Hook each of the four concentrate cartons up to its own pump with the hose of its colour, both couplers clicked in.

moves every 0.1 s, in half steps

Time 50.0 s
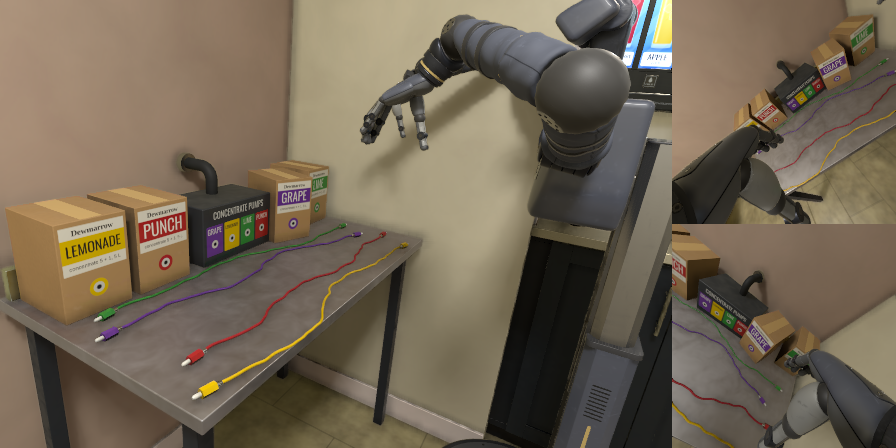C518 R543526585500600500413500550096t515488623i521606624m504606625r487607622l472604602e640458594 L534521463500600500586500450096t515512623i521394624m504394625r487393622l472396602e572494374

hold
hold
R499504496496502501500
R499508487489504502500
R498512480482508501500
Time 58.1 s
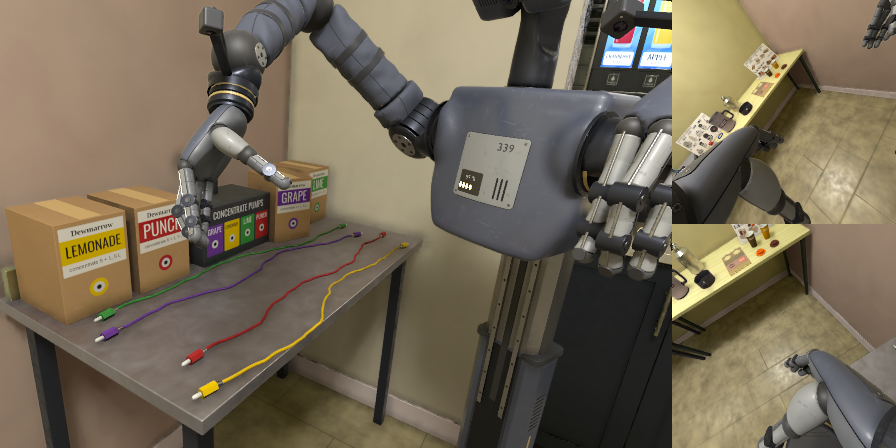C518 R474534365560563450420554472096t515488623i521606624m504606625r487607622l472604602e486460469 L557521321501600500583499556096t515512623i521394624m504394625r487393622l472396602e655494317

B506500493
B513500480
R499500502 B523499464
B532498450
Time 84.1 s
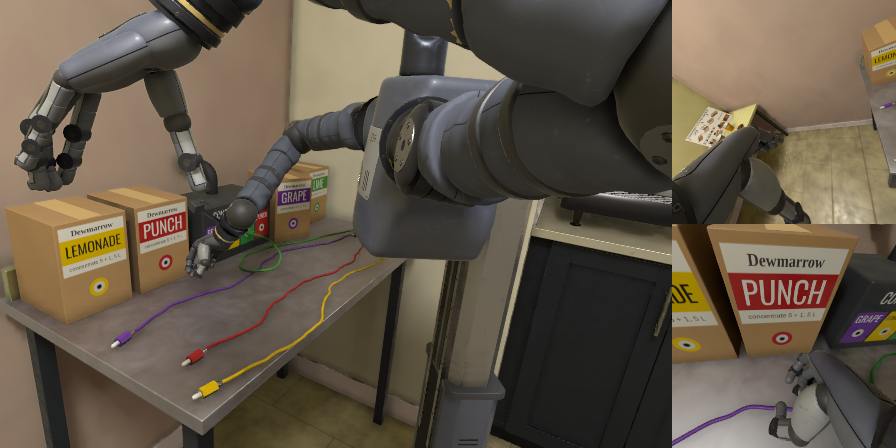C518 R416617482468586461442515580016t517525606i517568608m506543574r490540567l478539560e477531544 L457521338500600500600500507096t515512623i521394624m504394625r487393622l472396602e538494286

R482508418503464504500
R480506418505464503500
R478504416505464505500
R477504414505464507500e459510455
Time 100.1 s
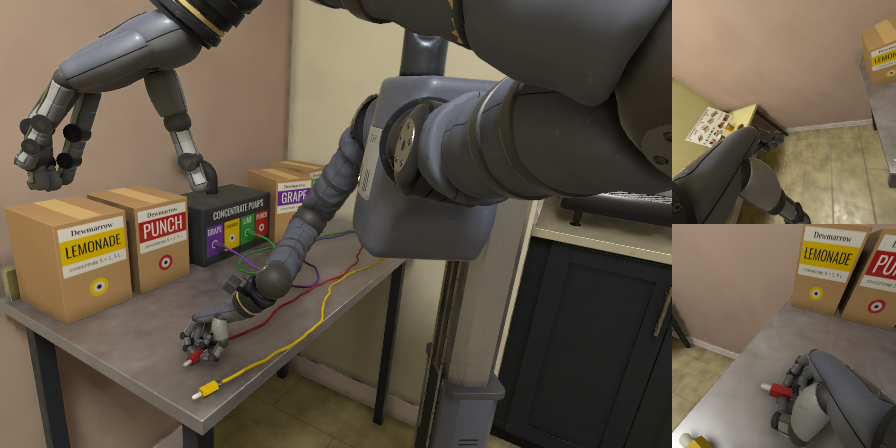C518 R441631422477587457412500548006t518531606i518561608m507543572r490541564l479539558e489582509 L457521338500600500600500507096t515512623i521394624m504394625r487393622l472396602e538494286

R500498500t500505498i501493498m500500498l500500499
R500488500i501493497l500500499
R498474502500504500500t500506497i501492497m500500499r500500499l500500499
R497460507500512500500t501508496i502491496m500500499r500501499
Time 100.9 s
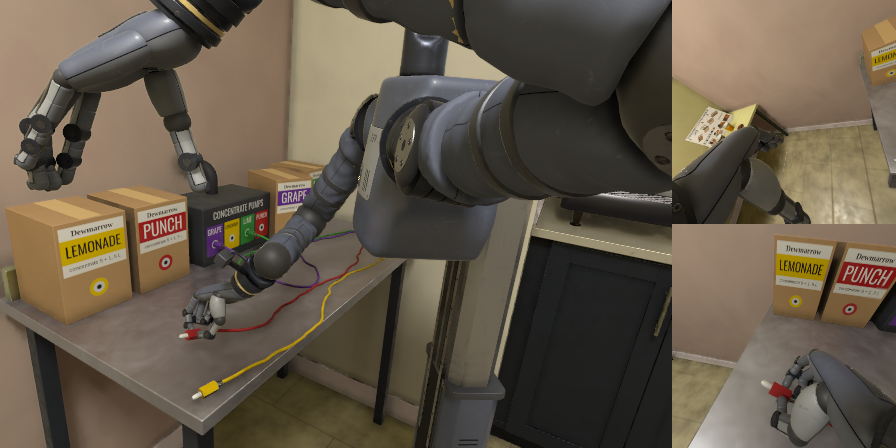C518 R439620427471586458423505564005t518532607i518560608m507543568r490541560l479541555e489582509 L457521338500600500600500507096t515512623i521394624m504394625r487393622l472396602e538494286

R479492550487534496500i502489494m500500497l500500498e514502514
R477496552485534496500t500511494i502488493r499501498l500500498e514500516
R478500554487534496500m500501498r499501498l500501498e517498518
R478500556487534496500e517498518
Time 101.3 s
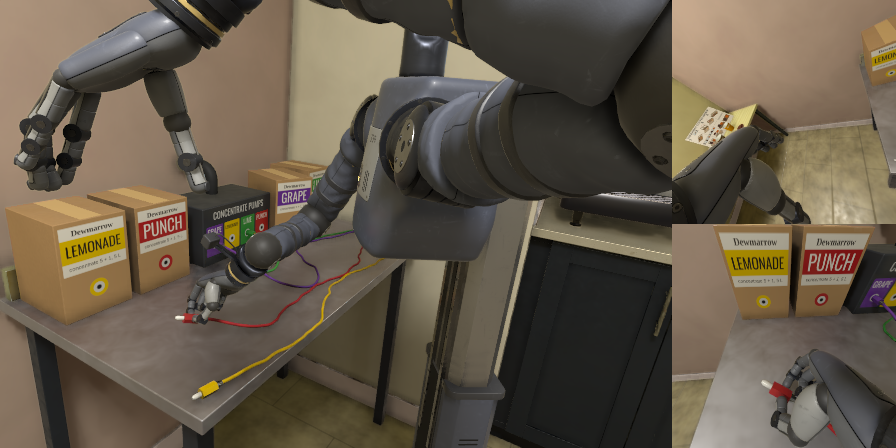C518 R434619437464583458440513579005t518532607i518560608m507544565r490542558l478541553e492582513 L457521338500600500600500507096t515512623i521394624m504394625r487393622l472396602e538494286

R478502556485534496500e515496518
R478502556485534496500m500501498r500501499l500500499e513496518
R476498556487534496500
R476498558487534494500
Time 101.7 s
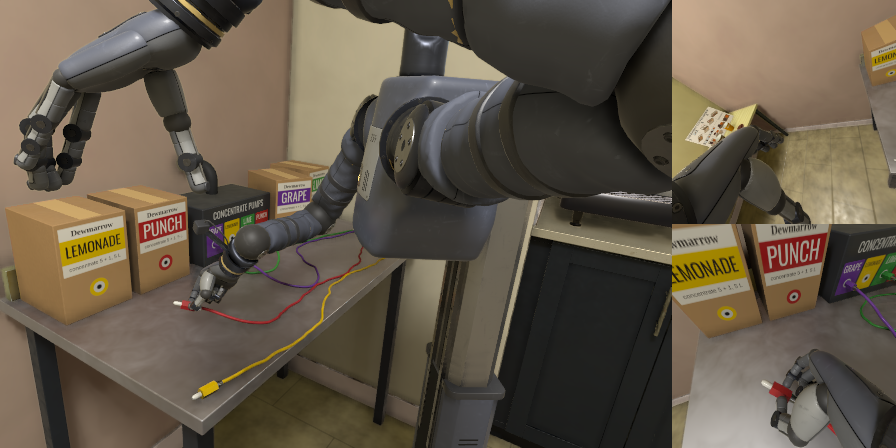C518 R428619451455580460465525590006t518532607i518560608m507545563r490543556l478542551e495581517 L457521338500600500600500507096t515512623i521394624m504394625r487393622l472396602e538494286

R478498556487534494500
R478496554487534496500
R478496554487534496500e504494512
R480496554487534494500e507498507
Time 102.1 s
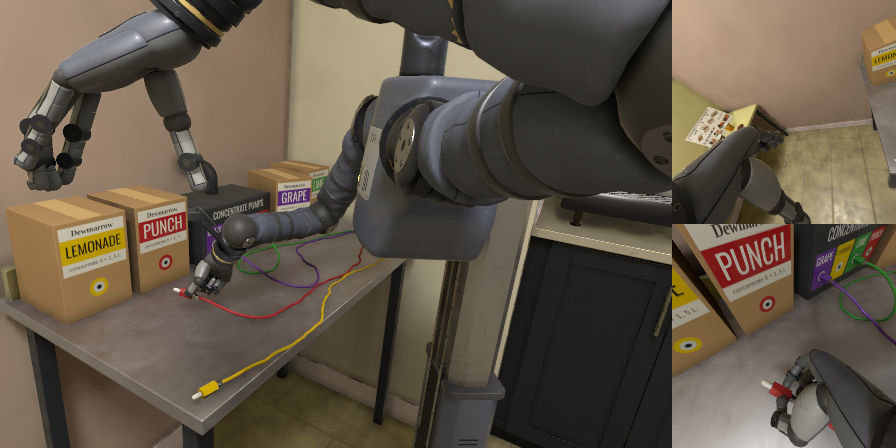C518 R424618461449578464487534593006t518532607i518560608m507545562r490543556l478542551e497581519 L457521338500600500600500507096t515512623i521394624m504394625r487393622l472396602e538494286

R480494554487534494500e517512491
R481494551487532494500e516516488
R481492549487532496500e512514484
R481494549487534496500e511516478
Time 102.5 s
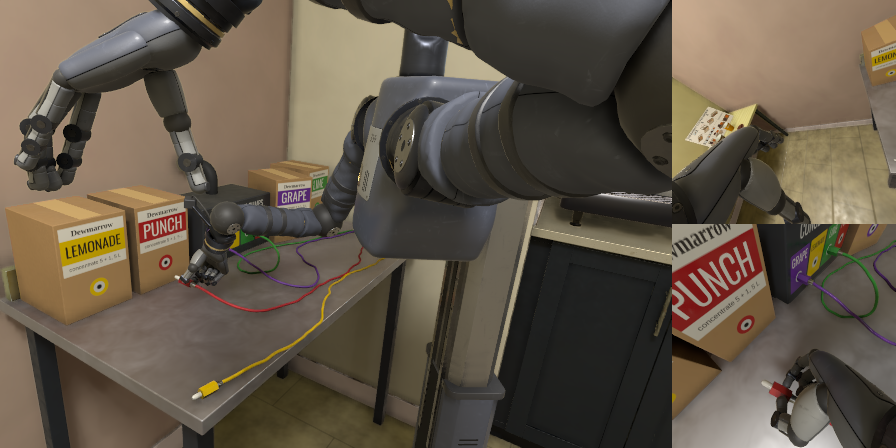C518 R418616474444577470515545588006t518532607i518560608m507545562r490543556l478542551e500583517 L457521338500600500600500507096t515512623i521394624m504394625r487393622l472396602e538494286

R483494551487536494500
R481494549487534494500
R479494548489532496500
R478494542492526497500
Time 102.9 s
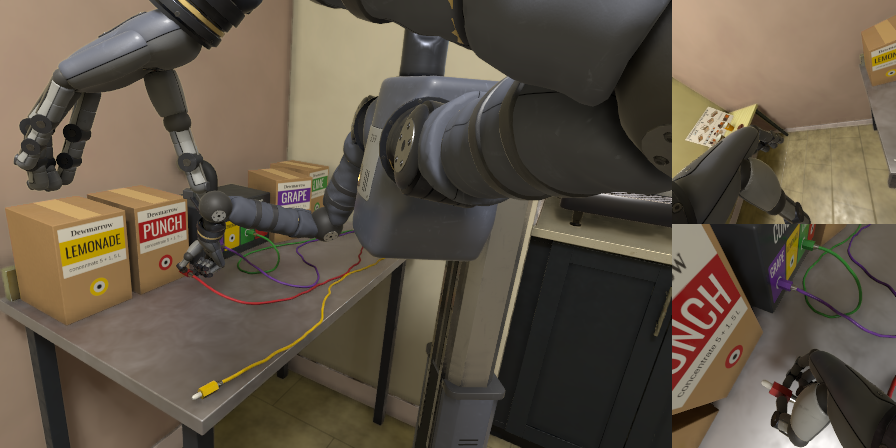C518 R414615485440577478538552576006t518532607i518560608m507545562r490543556l478542551e500585514 L457521338500600500600500507096t515512623i521394624m504394625r487393622l472396602e538494286

R480494531494520499500
R488498518496512499500
R495500507
R498498502
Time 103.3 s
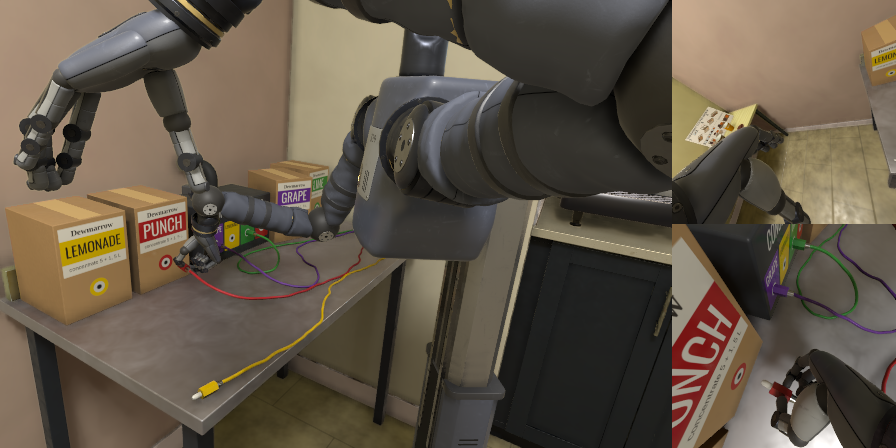C518 R411615490439577481546554571006t518532607i518560608m507545562r490543556l478542551e498585513 L457521338500600500600500507096t515512623i521394624m504394625r487393622l472396602e538494286

hold
hold
hold
R493502505503492495500
R484506512509484491500
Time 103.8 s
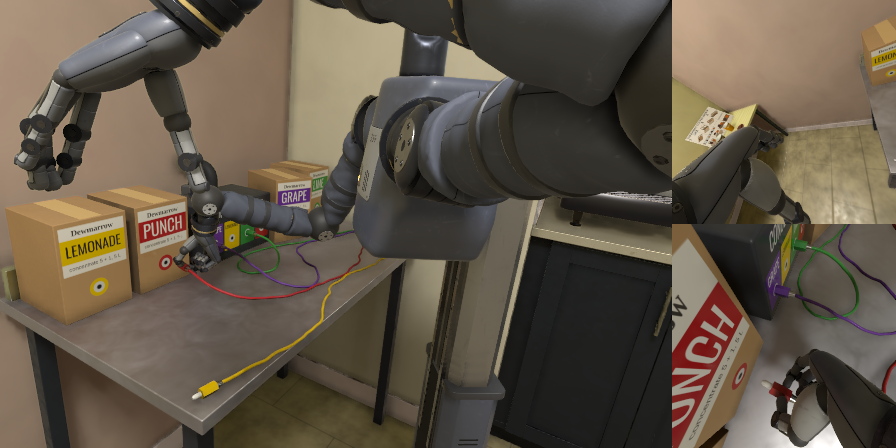C518 R411615491440578480545553572006t518532607i518560608m507545562r490543556l478542551e497584513 L457521338500600500600500507096t515512623i521394624m504394625r487393622l472396602e538494286

R478508517510480486500
R476508518510480484500
R478506515508486489500
R480504513505492495500
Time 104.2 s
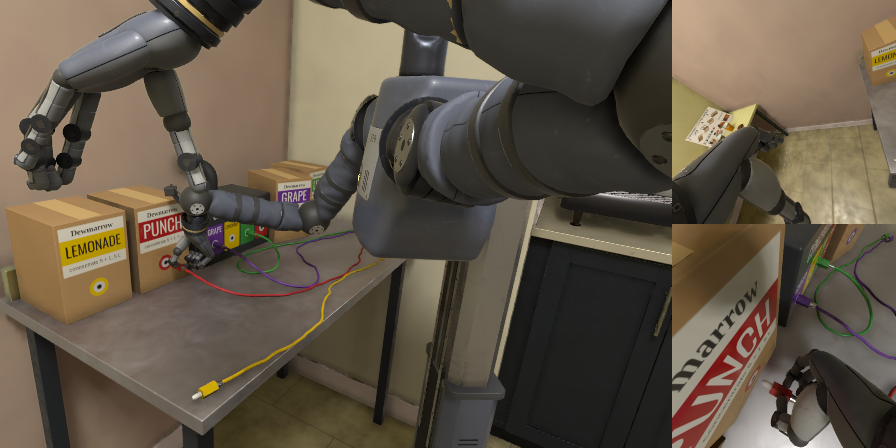C518 R407617494450584479540544581006t518532607i518560608m507545562r490543556l478542551e491581515 L457521338500600500600500507096t515512623i521394624m504394625r487393622l472396602e538494286

R481500511502496498500
R485498508500500498500
R485498506
R485500506500504500500
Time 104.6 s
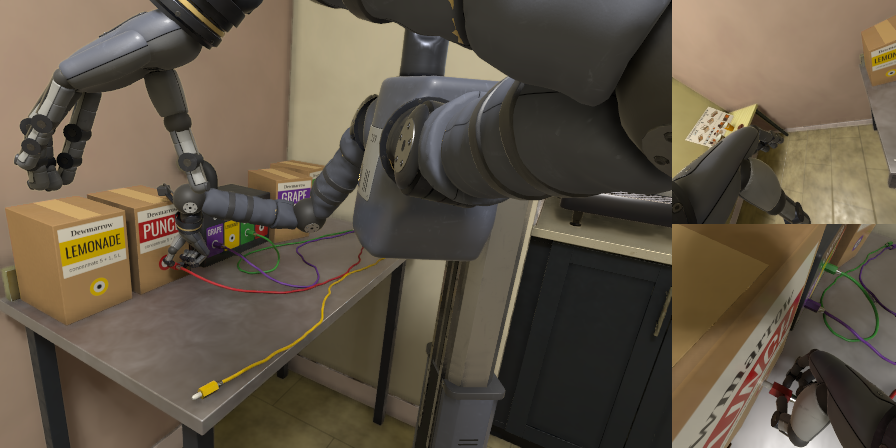C518 R403617496453586479539542582006t518532607i518560608m507545562r490543556l478542551e488579514 L457521338500600500600500507096t515512623i521394624m504394625r487393622l472396602e538494286

R483500509500504500500t500513493i503485491
R483498509500504500500t501515492i503483489e486490502
R487498506t502517491i504481488
Rt503519489i502479485
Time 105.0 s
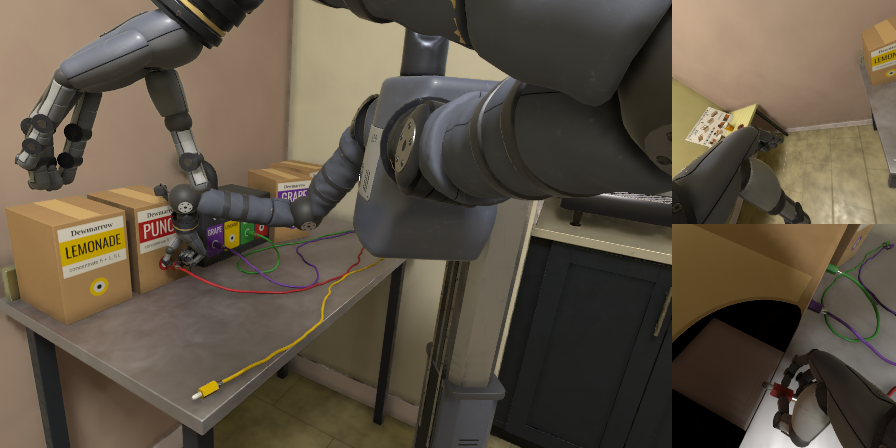C518 R401617497453586480541541581006t516532607i521560609m507545562r490543556l478542551e486578514 L457521338500600500600500507096t515512623i521394624m504394625r487393622l472396602e538494286

Rt505522487i503478484
Rt506523486i505477483
R494498503
R491498505498502498500
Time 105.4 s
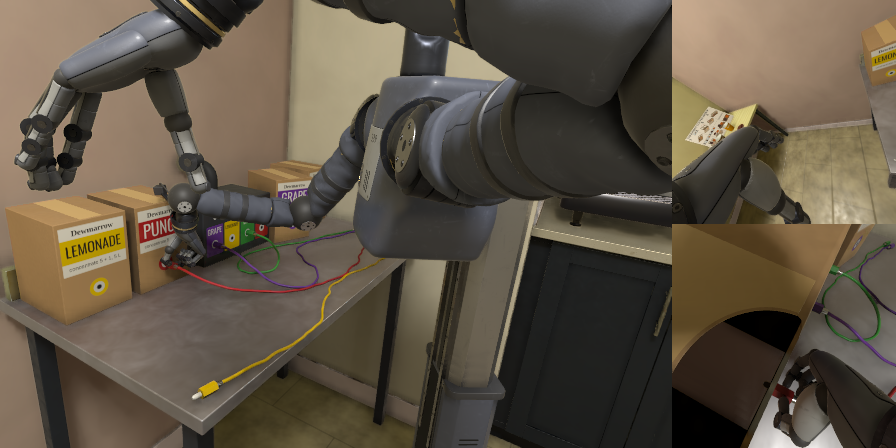C518 R400617497453586480541542581005t515532607i518560609m507545562r490543556l478542551e486578514 L457521338500600500600500507096t515512623i521394624m504394625r487393622l472396602e538494286

R483496507497504496500
R475494510497504494500
R468494515495504495500
R469496513495504495500
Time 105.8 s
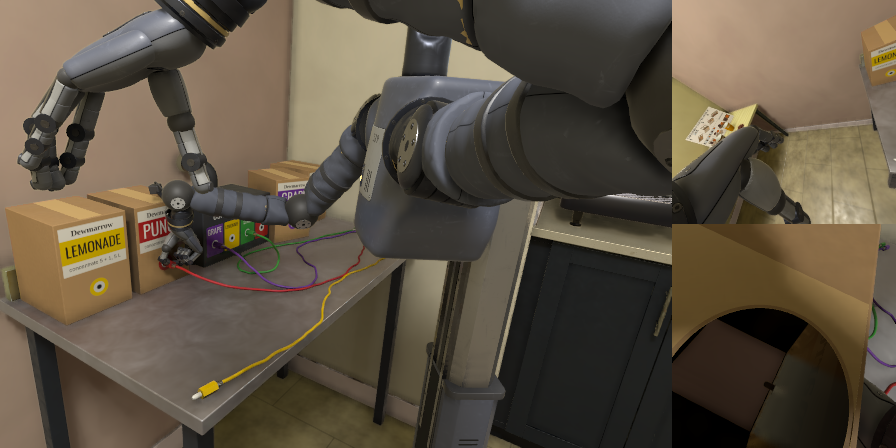C518 R398617498457587478545542579005t514533606i518560609m507545562r490543556l478542551e482577512 L458521338500600500600500507096t515512623i521394624m504394625r487393622l472396602e538494286

hold
hold
R481496509
hold
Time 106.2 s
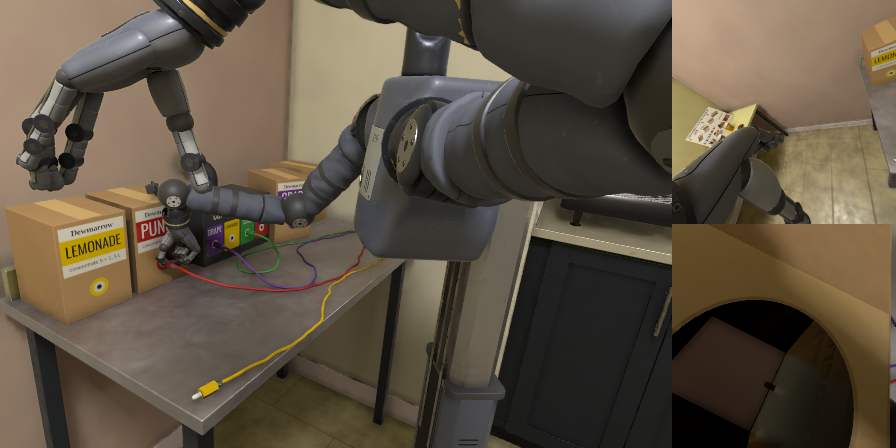C518 R397617498458588478546542578005t514533606i518560609m507545562r490543556l478542551e481576511 L457521338500600500600500507096t515512623i521394624m504394625r487393622l472396602e538494286

hold
R492498503t505517490i504482488
R500500500t501506497i501493497
R502500498t500499500i500501500
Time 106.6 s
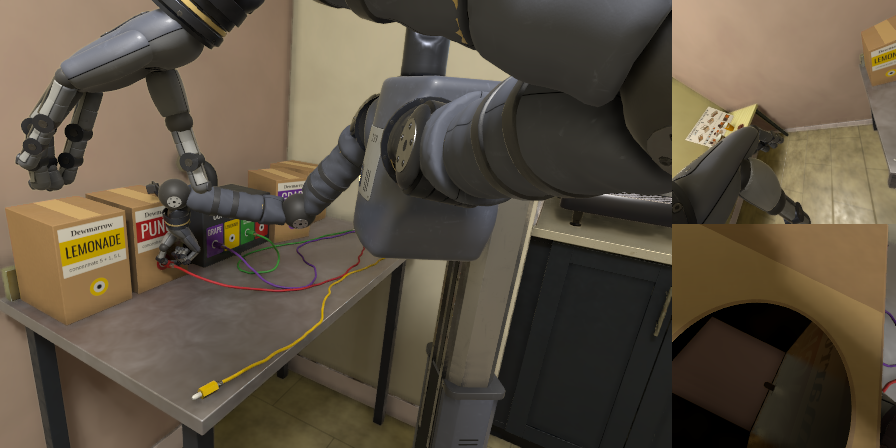C518 R397617498457588478546542578005t514533607i518560609m507545562r490543556l478542551e481576512 L457521338500600500600500507096t515512623i521394624m504394625r487393622l472396602e538494286

R504500497t500498500i500502500
R505502495500502502500t500496502i500503500
R507502495503504508500t499495501i499504500
R517500489508506513500t501493500i499508499m500499505r500498503l501498504
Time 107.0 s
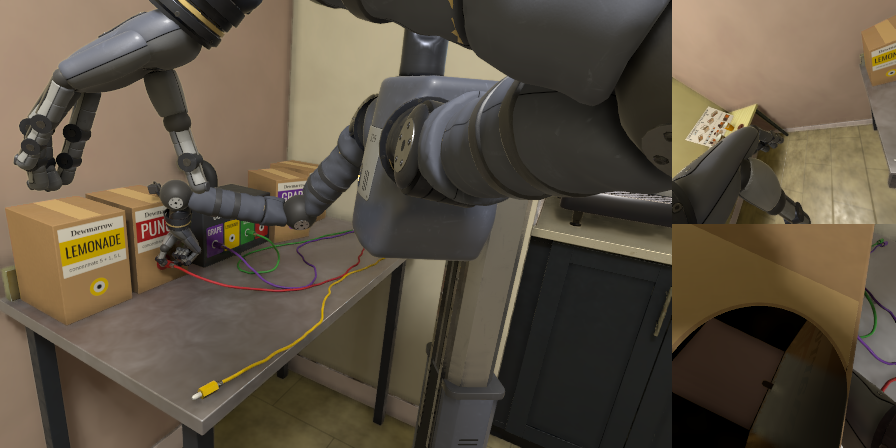C518 R398617497454587480546542578011t514529608i518564609m507545562r490543556l478542551e483577512 L457521338500600500600500507096t515512623i521394624m504394625r487393622l472396602e538494286

R526500486510510517500t502496499m500498507r500497504l500499503
R521500489508508513500i500503499m500499508r500498506l501498505
R509500495m500500506l500500503
R502500498t501501500i500499500m500500504l500500503
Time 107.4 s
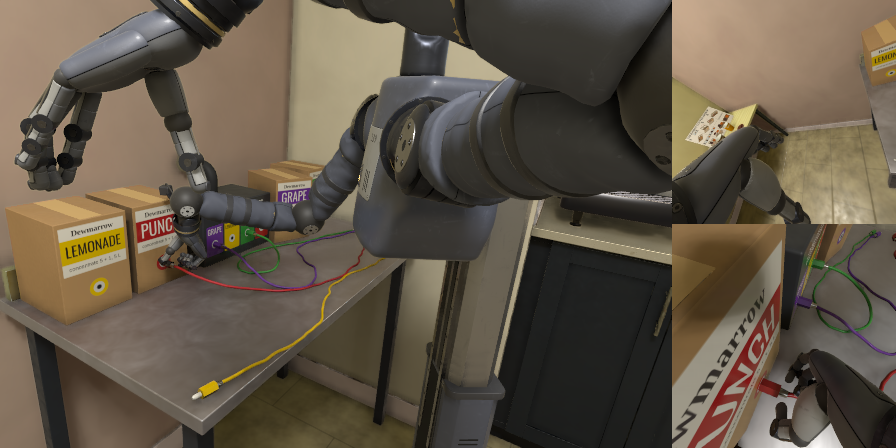C518 R402616496446583487546542578017t516525607i517570608m507544570r490540561l478540555e488580512 L457521338500600500600500507096t515512623i521394624m504394625r487393622l472396602e538494286

Ri500499500m500500503r500500502l500500502
Rr500500502
Rr500500502l501500501
R504496499500498500500r500500502l501500501
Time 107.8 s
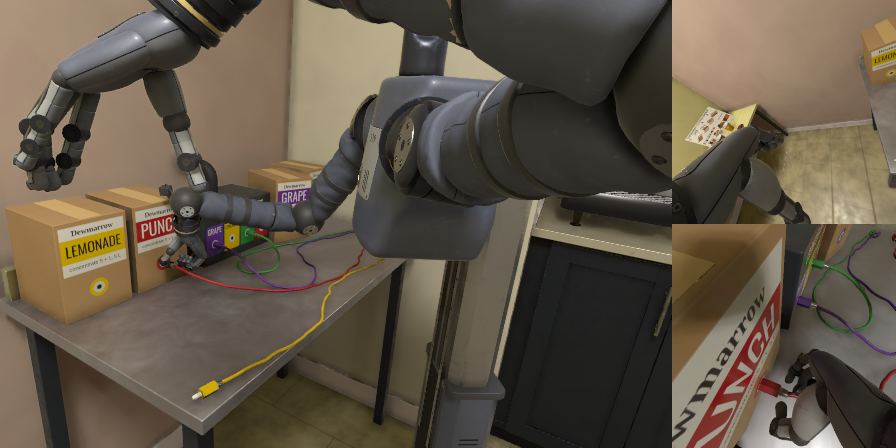C518 R402617496446583487546542578016t517525607i517569608m507544574r490540564l478540558e488580512 L457521338500600500600500507096t515512623i521394624m504394625r487393622l472396602e538494286

R511478492500492502500
R520460483502484502500
R537464464505472503500l500499501e520498525
R551480446505466505500e532502526
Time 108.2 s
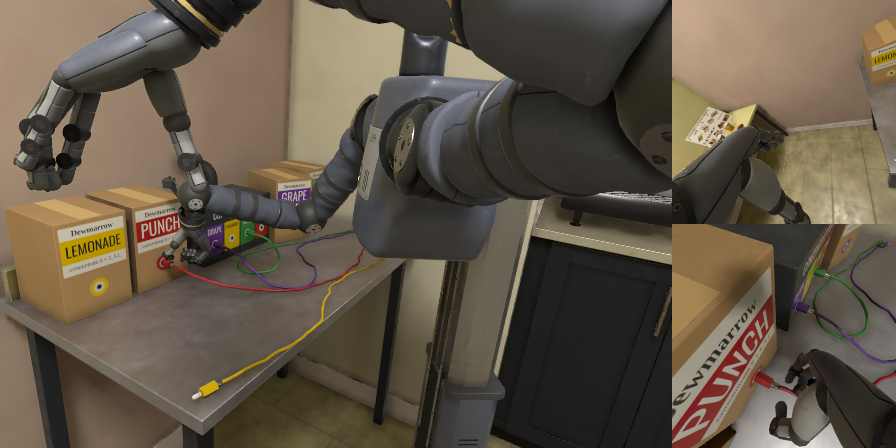C518 R406610491447583482535541584015t517526607i517569608m507544574r490540566l479539559e490580515 L457521338500600500600500507096t515512623i521394624m504394625r487393622l472396602e538494286

R559492431507464507500e535508515
R559498421507464509500
R556506415509464509500
R554512411509464509500
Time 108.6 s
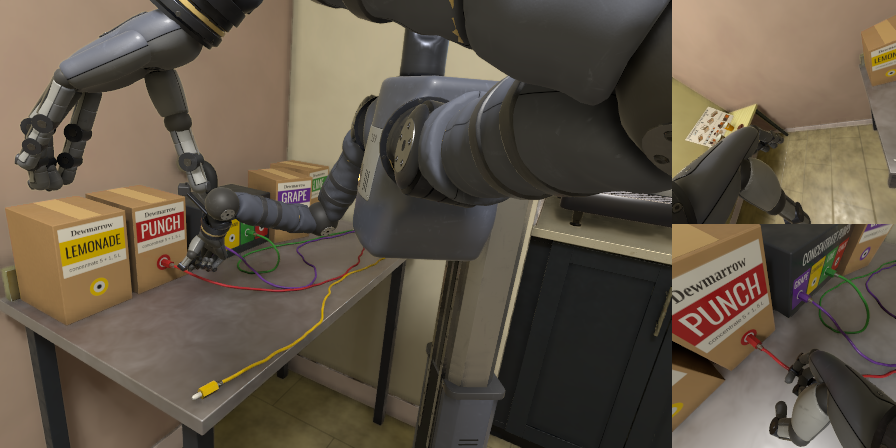C518 R419610474448581472509537592015t517526607i517569608m507544574r490540566l478539560e497583516 L457521338500600500600500507096t515512623i521394624m504394625r487393622l472396602e538494286

R551518410511464508500e512512488
R549522408511464506500e506510483
R545524409511464506500e502512475
R543524409513464506500e502516469
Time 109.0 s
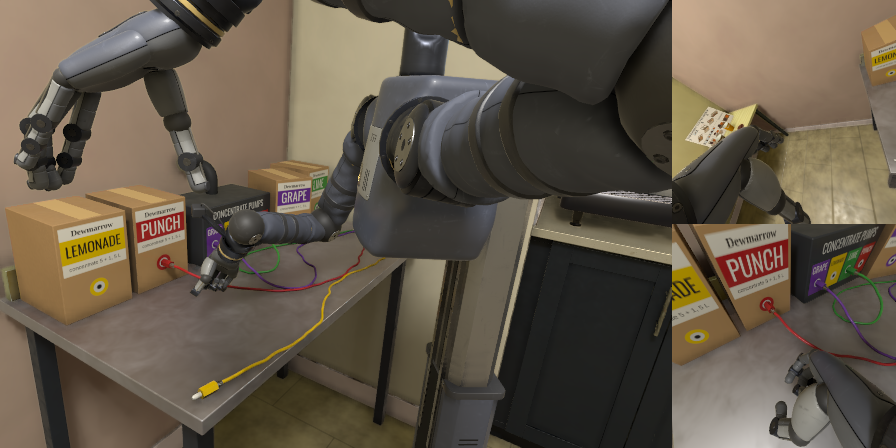C518 R430614454452581466481529594015t517526607i517569608m507544574r490540566l478539560e499585512 L457521338500600500600500507096t515512623i521394624m504394625r487393622l472396602e538494286

R543524409513464506500e497516464
R543522409513464506500e494514460
R545518409515464506500e492512457
R547512408515464504500e491512451
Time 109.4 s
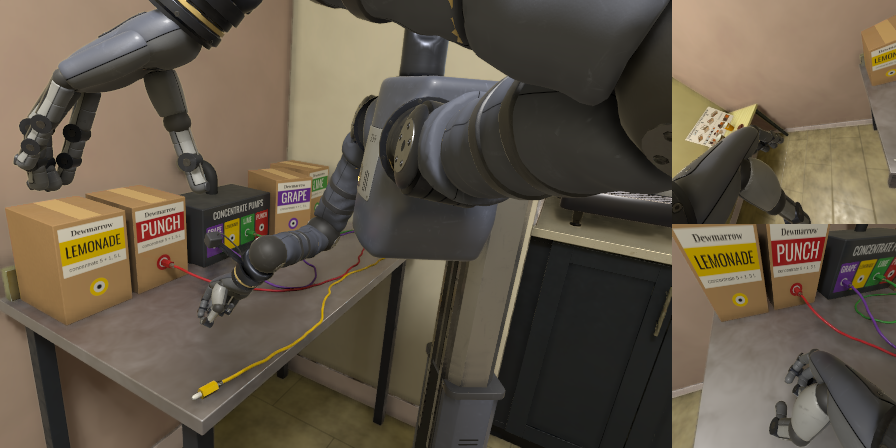C518 R440619433458583462455517588015t517526607i517569608m507544574r490540566l478539560e498589503 L457521338500600500600500507096t515512623i521394624m504394625r487393622l472396602e538494286

R549508408513466504500e489512449
R549504408513466504500e488510445
R551504408515464504500e489508441
R552502410515466504500e491504441
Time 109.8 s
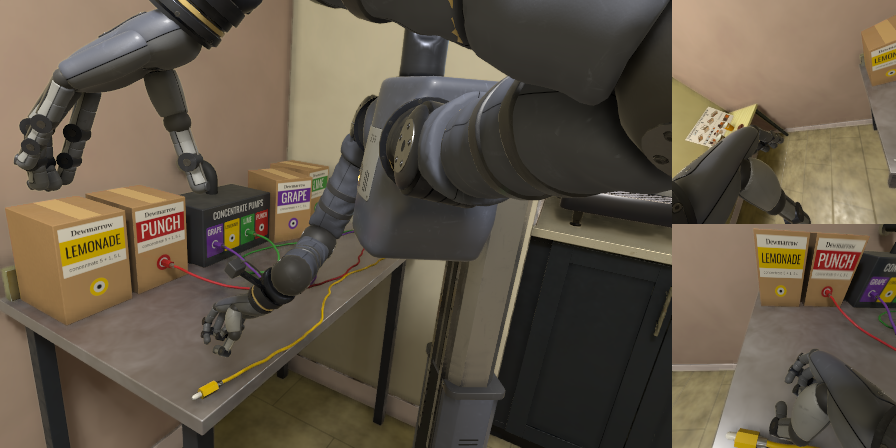C518 R450620416464585461436508576015t517526607i517569608m507544574r490540566l478539560e496591491 L457521338500600500600500507096t515512623i521394624m504394625r487393622l472396602e538494286

R542506427512472502500e495502450
R531512449508480501500e497502464
R516510473504490501500
R505502491500496502500
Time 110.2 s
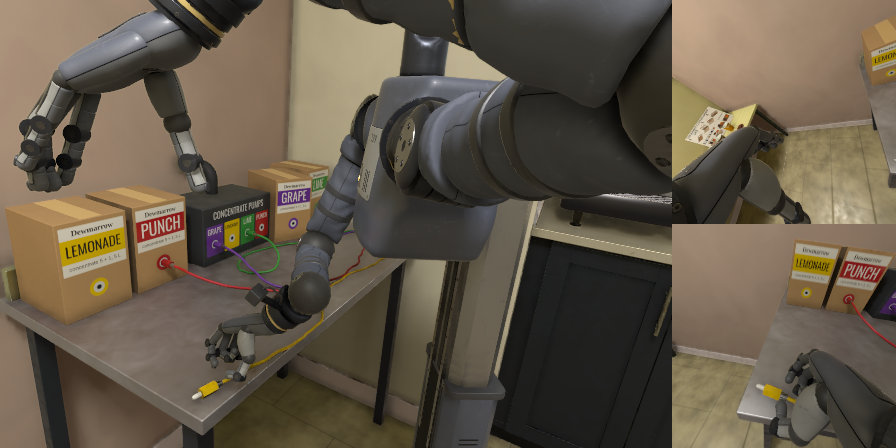C518 R458622401469588463423500563015t517526607i517569608m507544574r490540566l478539560e495591482 L457521338500600500600500507096t515512623i521394624m504394625r487393622l472396602e538494286

R500500500
R500500500
hold
hold
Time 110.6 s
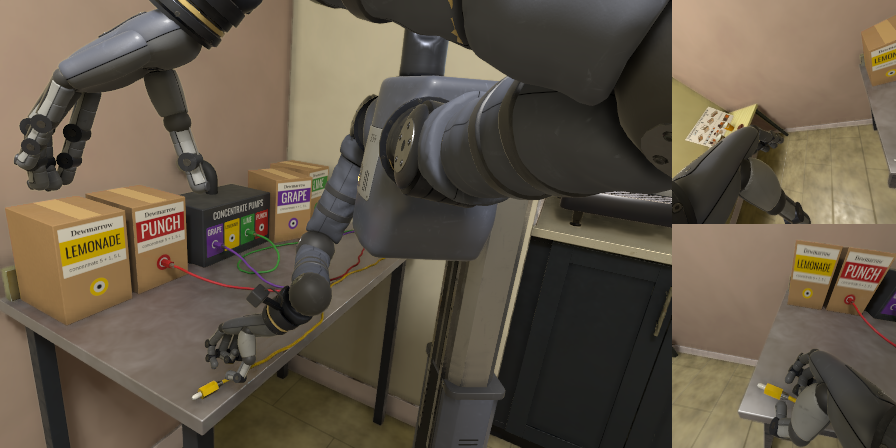C518 R458622401469587462422500563015t517526607i517569608m507544574r490540566l478539560e495591482 L457521338500600500600500507096t515512623i521394624m504394625r487393622l472396602e538494286

R486514498
R473528496500502498500
R477530495
R488526498t501504500i501496500
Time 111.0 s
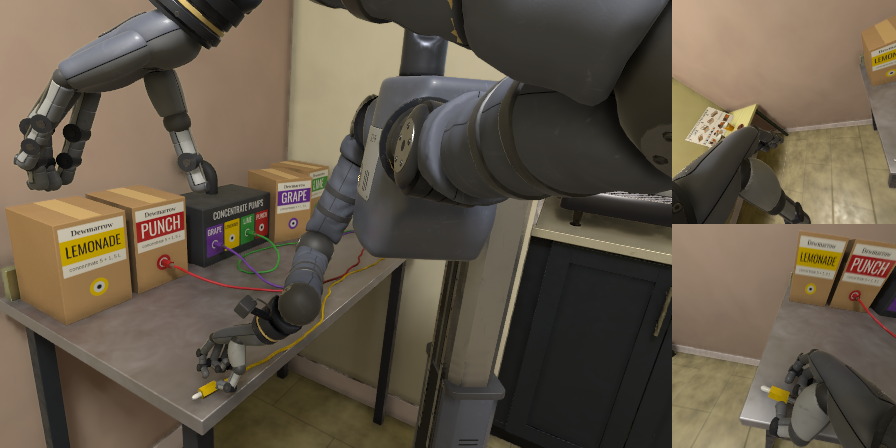C518 R455627400470588463423501563015t517526607i517569608m507544574r490540566l478539560e495591482 L457521338500600500600500507096t515512623i521394624m504394625r487393622l472396602e538494286

R496526499t501505500i501495500
R500524500i501495500
R502514500i500495500
Ri500495500
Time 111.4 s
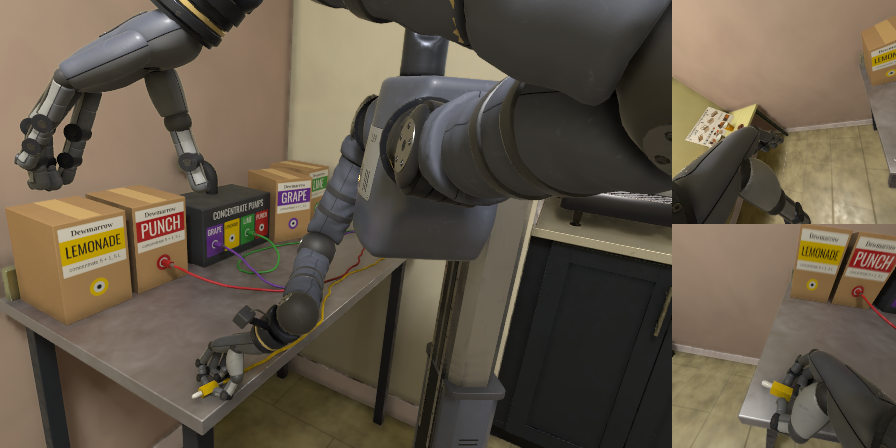C518 R454631400470588462423500563008t518530607i518563608m507544574r490540566l478539560e495592481 L457521338500600500600500507096t515512623i521394624m504394625r487393622l472396602e538494286

Rt500501498i500496498
Rt501510494i502489493m500500498r500500498l501501498
Rt502521488i504480487m500500497r500500497
Rt503523488i505479487m500500497r500500497l501501497
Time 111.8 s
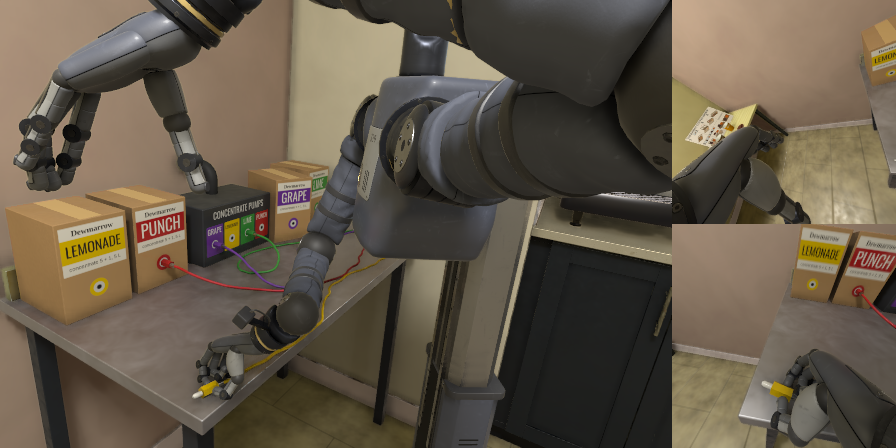C518 R454632400470588462423501563005t518531606i519560606m507544571r490540564l479540558e496592482 L457521338500600500600500507096t515512623i521394624m504394625r487393622l472396602e538494286

Rm500500497r500500497
Rt502519490i503484492m500500497r500500497l501500498
Rt501514493i502488495m500500497r500500497l500500498
R500498502t501512494i502489496m500500497r500500497l500500498
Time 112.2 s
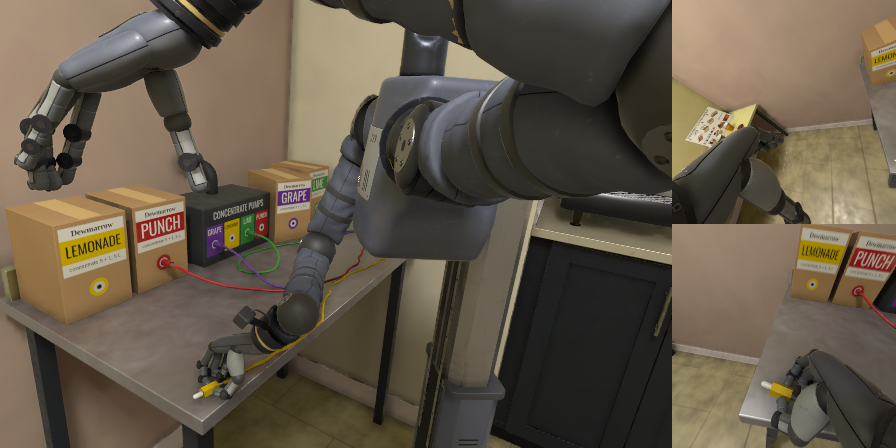C518 R454631400470588462423501563005t518532607i518559606m507544567r490540560l479540555e496592481 L457521338500600500600500507096t515512623i521394624m504394625r487393622l472396602e538494286

R500488502500502500500t501514492i502487494m500500497l500500498
R498476502500504500500m500500497r500501497l500501498e491496495
R494460503498510500500t501510494i502491495m500500497l500501498e488496490
R487452508498518500500i502491496m500501498r500501498l500501498
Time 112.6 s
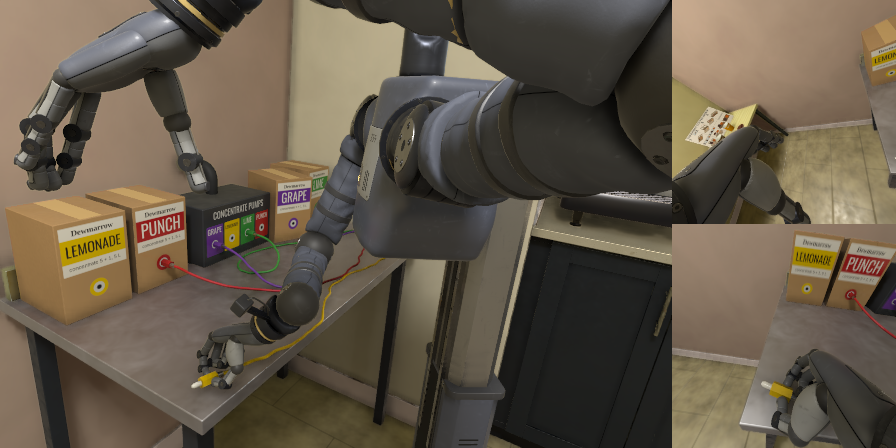C518 R453625401468587464426501568005t518532607i518560606m507544563r490541557l478541552e494591481 L457521338500600500600500507096t515512623i521394624m504394625r487393622l472396602e538494286

R474456518494526499500r500501499
R462468528489530496500l500501499
R451480536487532496500
R445488540487534496500r499502499
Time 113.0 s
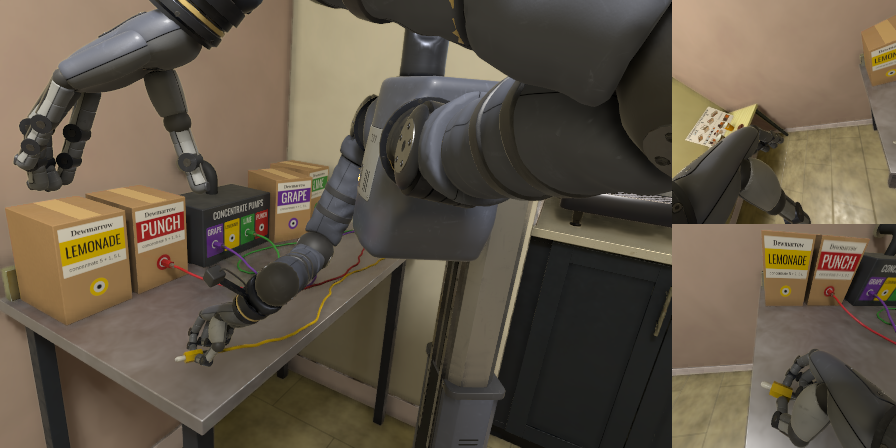C518 R444619407462586465444509582005t517532607i519560607m507545563r490542556l478542551e494591479 L457521338500600500600500507096t515512623i521394624m504394625r487393622l472396602e538494286

R444492543485534496500e493496507
R442496545483532496500e491496509
R442498547486532498500e493496509
R442498547486534498500e493498505
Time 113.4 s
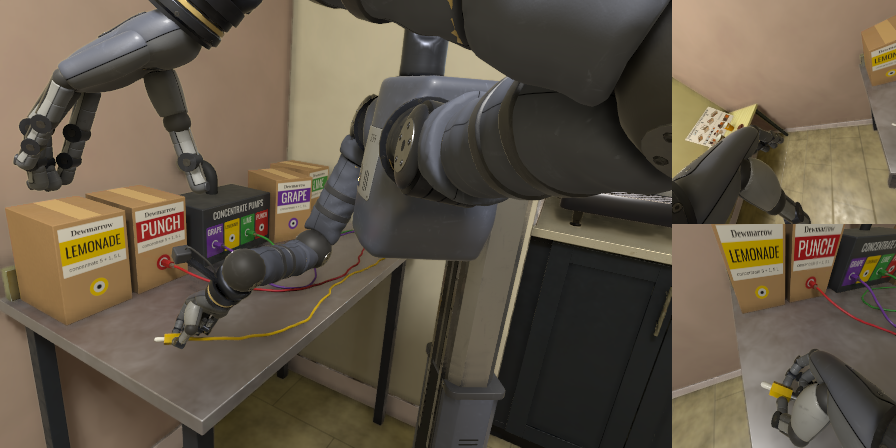C518 R431618417456583465466520592005t517532607i519560607m507545563r489543556l478542551e493591481 L457521338500600500600500507096t515512623i521394624m504394625r487393622l472396602e538494286

R442496547486534498500
R444496549485532496500
R448496548485532496500
R448496548485534496500
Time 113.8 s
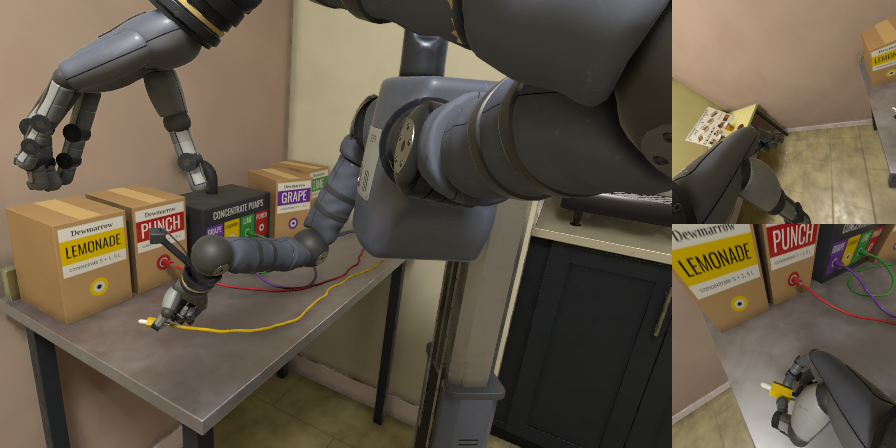C518 R419617427449580468490532594005t517532607i519560607m507545563r489543556l478542551e491590481 L457521338500600500600500507096t515512623i521394624m504394625r487393622l472396602e538494286

R448494546485532496500
R448494546487532496500e479488495
R450496544485534496500e475486494
R449496542485534496500
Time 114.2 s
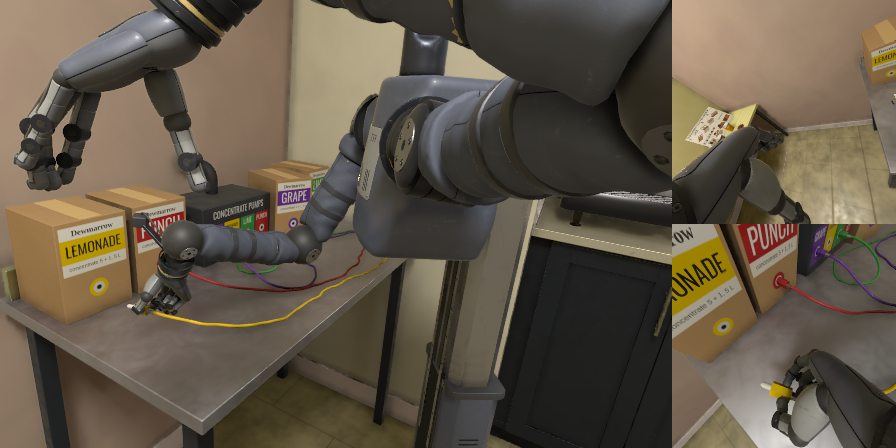C518 R407616437444578472515542589005t517532607i519560607m507545563r489543556l478542551e487588480 L457521338500600500600500507096t515512623i521394624m504394625r487393622l472396602e538494286

R449496540485532496500
R449494540485532496500
R447496540485532496500
R447496538486532498500
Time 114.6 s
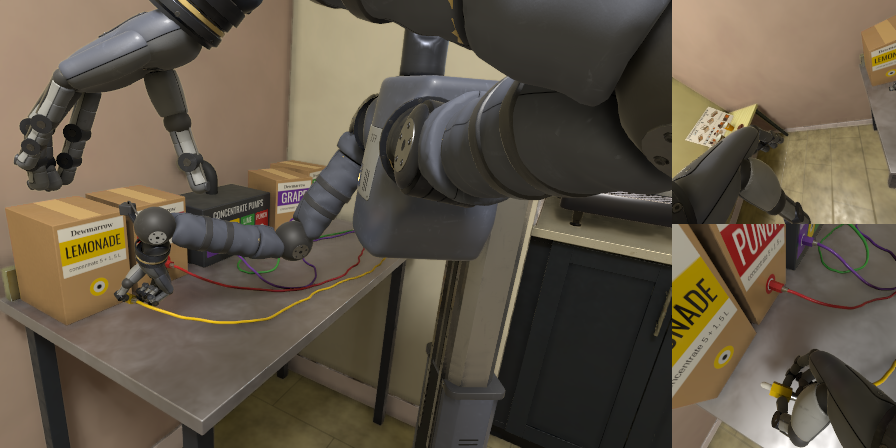C518 R396615446441577478537551578005t517532607i519560607m507545563r489543556l478542551e481585476 L457521338500600500600500507096t515512623i521394624m504394625r487393622l472396602e538494286

R454496533490526499500
R463496526494516499500
R478498515496508501500
R491498505498504500500
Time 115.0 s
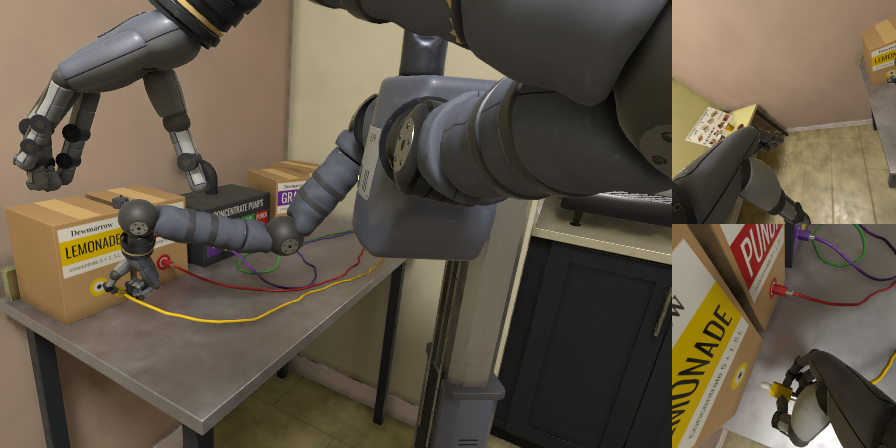C518 R389615451439577481545554571005t517532607i519560607m507545563r489543556l478542551e476581475 L457521338500600500600500507096t515512623i521394624m504394625r487393622l472396602e538494286

hold
hold
hold
R487508510507496493500
R474514518514494488500
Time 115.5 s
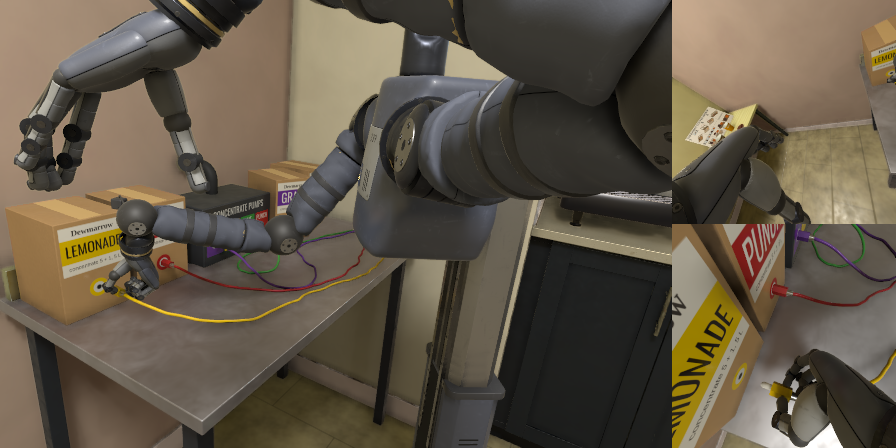C518 R388615452441578482546552572005t517532607i519560607m507545563r489543556l478542551e475580474 L457521338500600500600500507096t515512623i521394624m504394625r487393622l472396602e538494286

R470512518514496488500
R474510516511496490500t502510494
R478504515507498495500
R482500513
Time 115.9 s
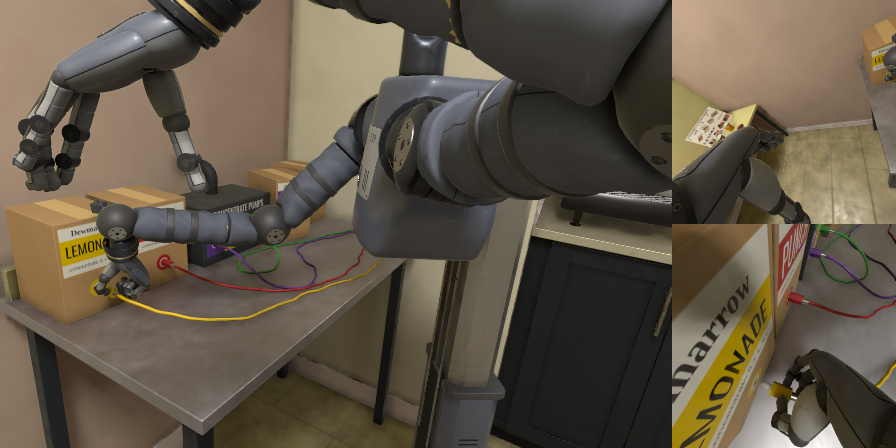C518 R382618456447584487547542577005t518532607i519560607m507545563r489543556l478542551e468574473 L456521338500600500600500507096t515512623i521394624m504394625r487393622l472396602e538494286

R483498511500500500500
R483498509
R483500509
R483500511i501489495
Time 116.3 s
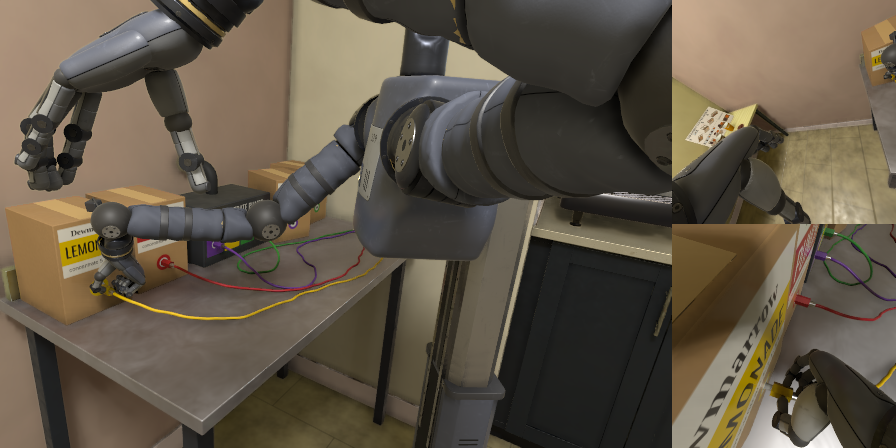C518 R379618457447584487547542578005t517532607i519560607m507545563r489543556l478542551e466572473 L457521338500600500600500507096t515512623i521394624m504394625r487393622l472396602e538494286

R487500508t503513493i502487493
Rt503515491i503485492
Rt504518490i503483491
Rt504520488i503482489
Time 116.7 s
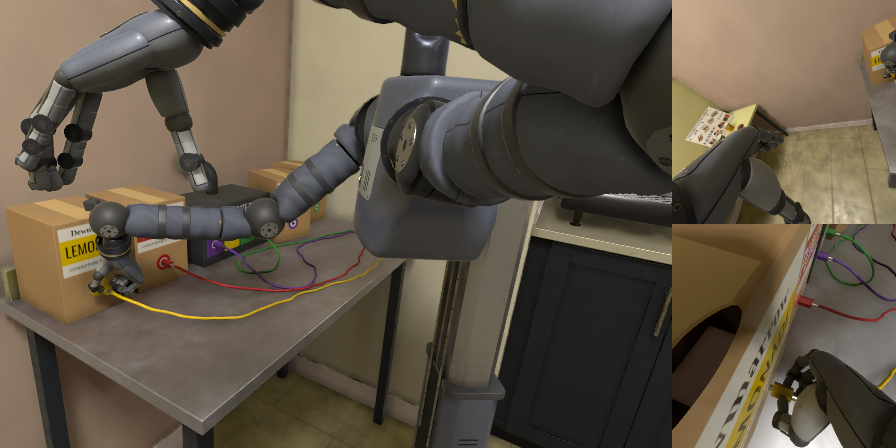C518 R378618458447584487547542577005t517532607i519560607m507545563r489543556l478542551e465571472 L457521338500600500600500507096t515512623i521394624m504394625r487393622l472396602e538494286

R495500505t505522486i504480487
R489498506
R481498509500502500500t505521487
R476498514
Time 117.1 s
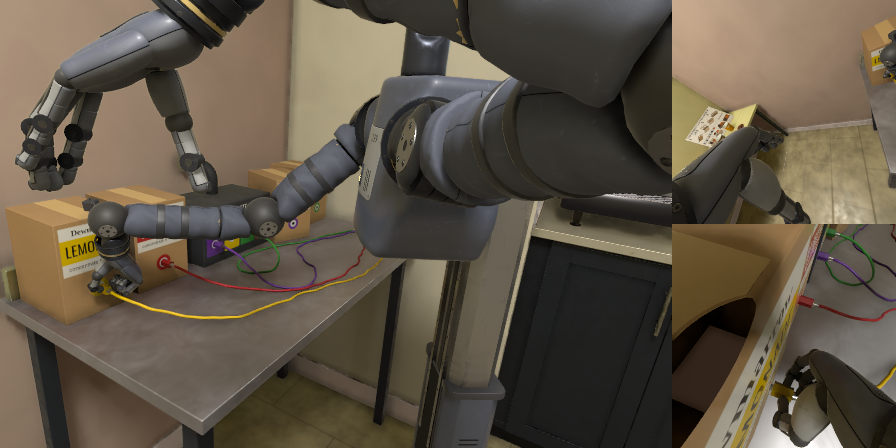C518 R378618458447584487547542577005t517533606i519560606m507545563r489543556l478542551e464570472 L457521338500600500600500507096t515512623i521394624m504394625r487393622l472396602e538494286

R470496518
R474496514
R474496516t504520487
hold
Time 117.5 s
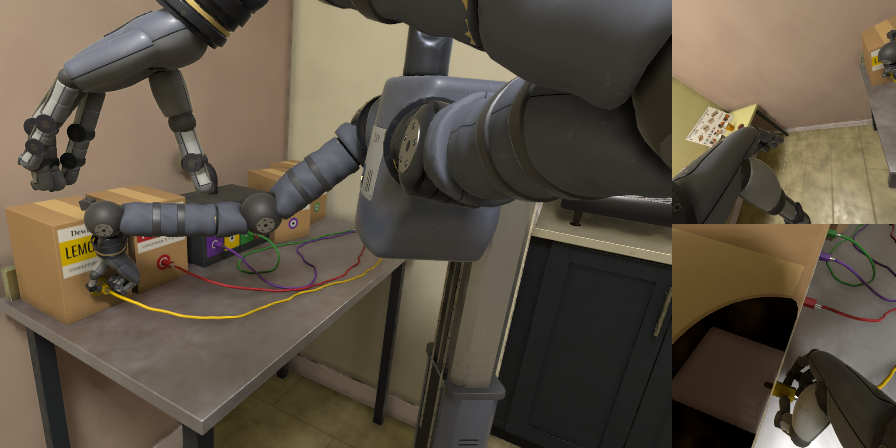C518 R376618458447584488548542577004t515534605i518560607m507545563r489543556l478542551e463568471 L458521337500600500600500507096t515512623i521394624m504394625r487393622l472396602e538494286

hold
R478496515500500500500
R480496515
R482498513t505514493i503483490
